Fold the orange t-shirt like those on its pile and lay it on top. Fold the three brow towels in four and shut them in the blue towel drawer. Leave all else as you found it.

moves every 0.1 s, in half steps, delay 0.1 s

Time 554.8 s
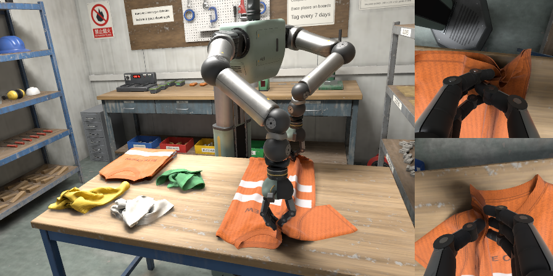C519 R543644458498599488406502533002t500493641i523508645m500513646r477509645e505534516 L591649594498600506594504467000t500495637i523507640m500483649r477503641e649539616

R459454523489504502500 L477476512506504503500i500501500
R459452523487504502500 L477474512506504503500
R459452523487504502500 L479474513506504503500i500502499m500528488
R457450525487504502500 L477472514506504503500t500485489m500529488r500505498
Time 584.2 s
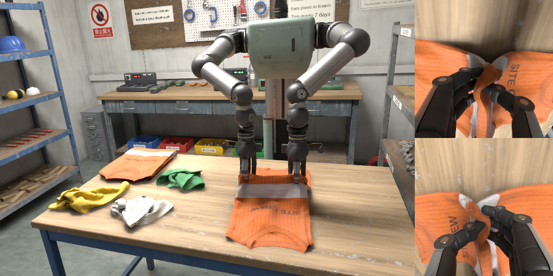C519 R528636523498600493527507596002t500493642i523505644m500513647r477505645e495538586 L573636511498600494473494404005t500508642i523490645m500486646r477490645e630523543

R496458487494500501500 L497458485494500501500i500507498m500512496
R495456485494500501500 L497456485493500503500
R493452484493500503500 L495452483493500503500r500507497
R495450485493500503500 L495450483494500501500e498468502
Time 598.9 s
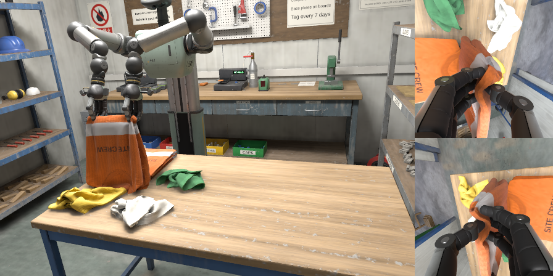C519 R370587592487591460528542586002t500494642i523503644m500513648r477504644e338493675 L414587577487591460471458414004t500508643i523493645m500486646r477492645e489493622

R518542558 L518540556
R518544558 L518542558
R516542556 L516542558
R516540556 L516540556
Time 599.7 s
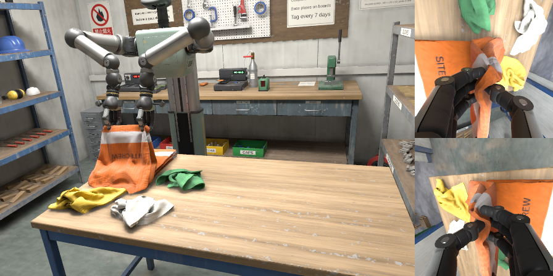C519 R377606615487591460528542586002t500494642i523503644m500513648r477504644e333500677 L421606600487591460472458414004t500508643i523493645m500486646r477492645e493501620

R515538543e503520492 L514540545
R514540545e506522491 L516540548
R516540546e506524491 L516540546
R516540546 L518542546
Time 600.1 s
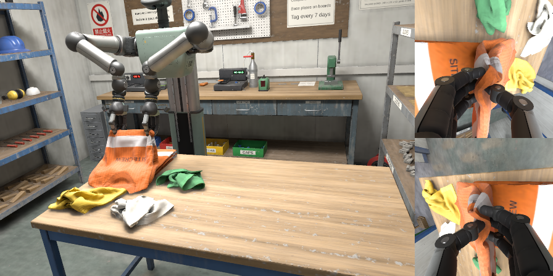C519 R380615624487591460529542586002t500494642i523503644m500513648r477504644e333505675 L424615610487591460472458414004t500508643i523493645m500486646r477492645e490505619

R516540546 L516540546m500513496
R516540546 L516540546
R514538545 L514538545
R514538545 L514536545
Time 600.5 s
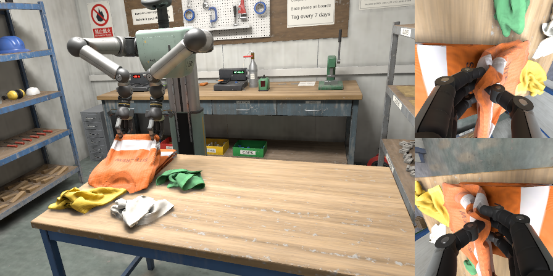C519 R383624633487591460529542586002t500494642i523503644m500513648r477504644e335511673 L427624619487591460472458414004t500508643i523493645m500486647r477492645e488512618

R515536543 L515536543i500505498
R517532542 L515534541
R515532541 L515532541
R513528539 L515528539
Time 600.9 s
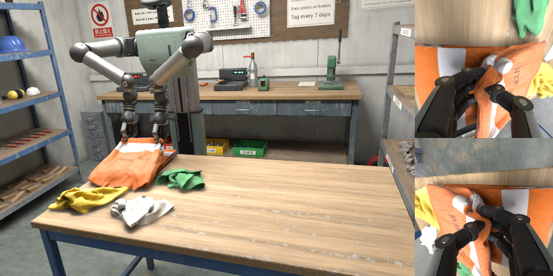C519 R386632642487591460528542586002t500494642i523503644m500513648r477503644e337518671 L430632628487591460472458414004t500508643i523493644m500486647r477492645e484519618

R513526539e504536499 L513526539e491538504
R512524537e497546506 L512522537e501546504
R510520534e499538504 L512520535e501540504
R510518534e506530501 L512520535
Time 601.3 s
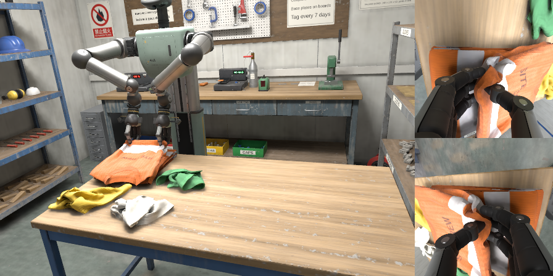C519 R389638650487591460528542586002t500494642i523503644m500513648r477503644e338527671 L433638636487591460472458414004t500508643i523493644m500486647r477492645e482528619

R512516533 L512518535
R512518533 L512516533498500500500
R511514530 L511514530
R509514528 L509512528
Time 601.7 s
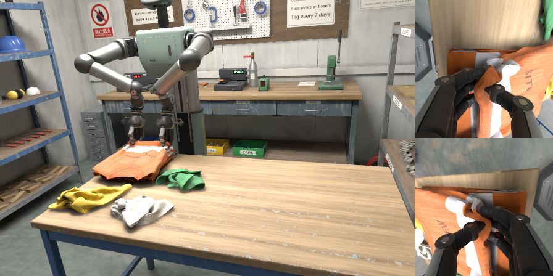C519 R391642657487591460528542586002t500494642i523503644m500513648r477503644e340533670 L435642642487591460472457414004t500508643i523493644m500486647r477492645e479534620

R506510523 L508510524
R505506517 L505506517
R504502511 L502504511
hold
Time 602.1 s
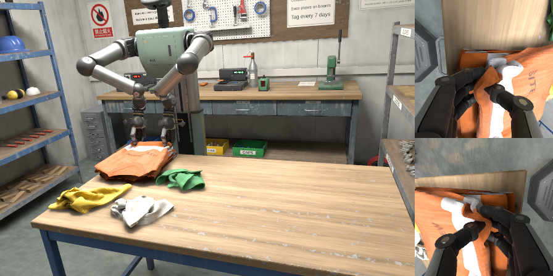C519 R392644661487591460528542586002t500494642i523503644m500513648r477503644e342536670 L436644646487590460472457414004t500508643i523493644m500486647r477492645e476538621

hold
hold
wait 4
R501500504494500499500 L505498505497500504500
R503500509490500498500 L507500507495500507500
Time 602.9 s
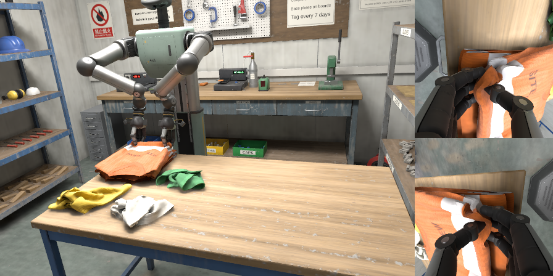C519 R392644661487591460528542586002t500494642i523503644m500513648r477503644e343536670 L436644646486590459472457414004t500508643i523493644m500486647r477492645e476538622

R502500513490500498500 L508500510492500509500t500484492
R502500513490500498500 L508500512492500509500
R502500513488500498500 L508500512492500509500
R502500513488500498500 L510500512493498507500i500505498m500513495
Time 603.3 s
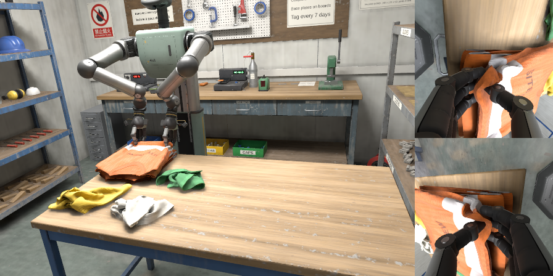C519 R392644662488587453529548583002t500494642i523503644m500513648r477503644e343539670 L438644648481587455475451416004t500508643i523494644m500486647r477492645e476541622

R502500513488502498500 L508500510493498507500
R502498511490502498500 L506500509494500509500
R503498507494500499500 Lr500508497
Li500505498
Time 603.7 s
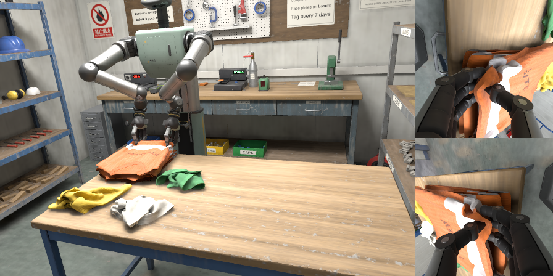C519 R392644664490584446530554578002t500494642i523503644m500513648r477504644e343544671 L439644649476584451478446419004t500508643i523494644m500486647r477492645e475546624

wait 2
Rt500514493i500497498r500496498 Lt500485492r500507497
Rt500507497i500501500m500490496r500499500 Lt500492496i500501500m500509497r500504499
R503496505t500496501i500507502m500497498r500507502 L503498505t500503501i500495502m500503499r500497501
Rt500491503i500510503m500500499r500510503 Lt500508502i500493502m500500499r500495501
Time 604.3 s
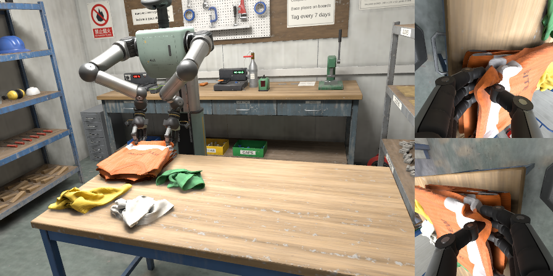C519 R393644664490584446530554578002t500493643i523504644m500513648r477505645e343544672 L439644649476584451478446419004t500508643i523493645m500486647r477491646e475546624

Rt500490503i500510503r500509502 L501496506t500508502i500492502r500495501
Rt500491502m500501499r500507501 Lt500507501i500494501r500496500
Ri500503500r500502500 L499498504t500505501i500498501r500498500
Rt500498500 Lt500502500r500500499
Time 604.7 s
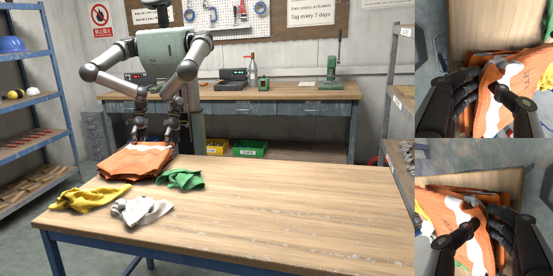C519 R393644664490584446530554578012t500484645i523514647m500514646r477515647e343544672 L439644649476584451478446419012t500516645i523486647m500486646r477486647e475546624

Rt500499499i500502499m500503500r500501499 Lt500502500i500498500m500497501r500498500
Ri500502500r500502500
Rt500499500r500502500 L501496504m500498500
Lm500499500
Rt500497500i500504500m500503500r500503500 Lt500502500i500498500m500498500r500497500
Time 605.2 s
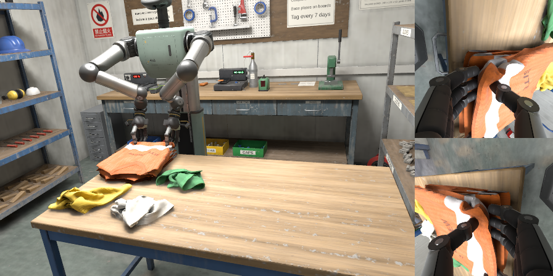C519 R393644664490584446530554578016t500482645i523516647m500516646r477516647e343544672 L439644649476584451479446419017t500518645i523484647m500484647r477484647e475546624

R503498505t500497500r500503500 Lt500503500i500497500m500497500r500497500
Ri500503500 Lr500497500
hold
R502496502
hold
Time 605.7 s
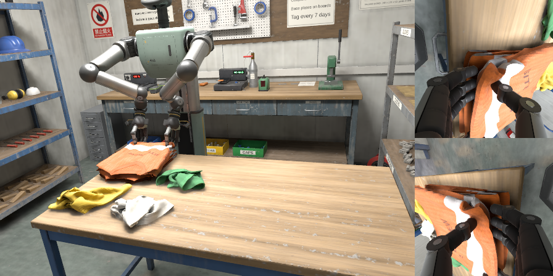C519 R393644665490584446530554578022t500479645i523519647m500519646r477519647e343545672 L439644649476584451478446419022t500521645i523481647m500481647r477481647e475546624

Rt500497500i500503500m500503500r500503500 Lt500502500i500497500m500497500r500498500
L501496504t500503500r500497500
Rt500497500 Lm500497500
hold
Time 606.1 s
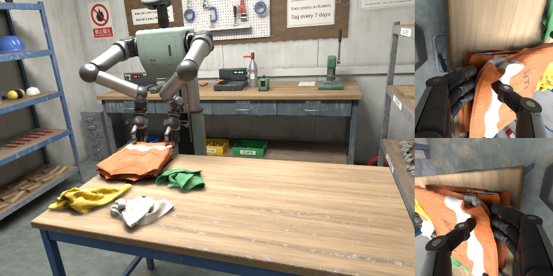C519 R393644664490584446530554578026t500478645i523521647m500521646r477521647e343545672 L439644649476584451478446419025t500522645i523479647m500479647r477479647e475546624

hold
hold
R503496505t500497500i500503500m500503500r500503500 Lt500502500i500498500m500498500r500498500
Lt500503500i500497500m500497500r500497500
L501496504
